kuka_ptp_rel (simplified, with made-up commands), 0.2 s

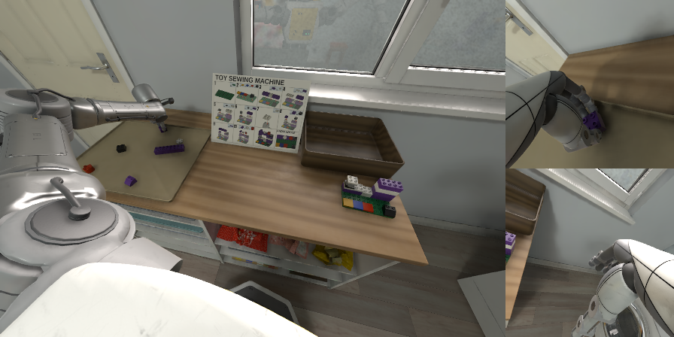R joints 36 125 -38 118 -84 48 -140, 463 -469 248, 0 0 -100, 97 -26 0, 104, tips 9 -10 133, 25 112 135, 7 113 135, -11 113 131. L joints 52 84 -77 74 59 -51 84, 618 766 26, 0 0 -100, -49 -87 0, 26, tips 15 -29 134, 26 -71 135, 7 -71 135, -11 -44 69. Torso joints 638. Base. Head 24 48. Camera 126 33 534, 61 27 -74, 41 -91 0

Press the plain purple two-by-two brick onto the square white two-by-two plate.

L: PTP_REL {A1 0.36, A2 0.39, A3 0.18, A4 0.35, A5 0.30, A6 -0.47, A7 -0.36}
L: GRIP(10.7)
L: SET_ring({ring_x 0.0, ring_y 0.0, ring_z -2.8})
